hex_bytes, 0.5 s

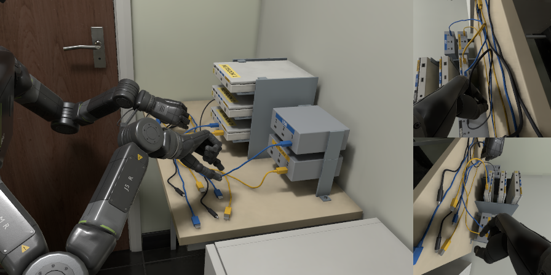R 47 468 742, 78 62 -10, 18 -7 98, 12, tips 15 27 125, 15 66 125, 6 43 74, -10 40 66, -21 39 59. L -49 539 1127, 53 62 58, -78 9 62, 0, tips 15 -40 125, 17 -50 125, 6 -44 65, -10 -42 57, -22 -41 52. Base. Camera 576, 2 46 89, 100 -4 0

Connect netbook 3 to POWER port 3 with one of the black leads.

7FF7FD803800800800DF38008008008008008008008008008008008008008008008D38468A07607E578CFFF7FC7F480580080080080080080E800800800800800800800800800
